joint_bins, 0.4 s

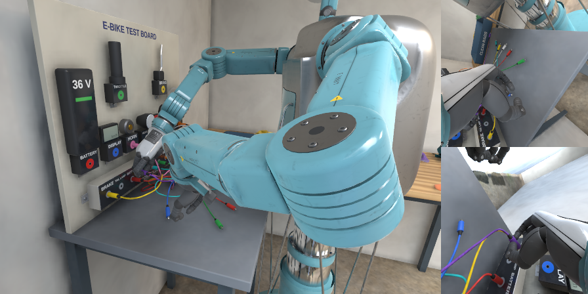R joints 96 9 -119 86 54 -27 20, 526 56 124, 37 -8 -93, 21 98 0, 1, tips 17 35 106, 19 57 108, 6 45 63. L joints 48 63 -69 121 77 -51 -71, 374 197 90, 41 1 -91, 37 91 17, 11, tips 18 -28 107, 17 -66 108, 6 -43 74. Torso joints 338. Base. Camera 254 706 429, 7 -95 -30, -100 -9 4

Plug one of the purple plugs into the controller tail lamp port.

123 126 129 123 116 126 131 0 128 128 128 128 128 128 128 128 128 128 128 128 128 128 128 128 31 128 128 128 128 128 128 128 128 128 128 128 128 128
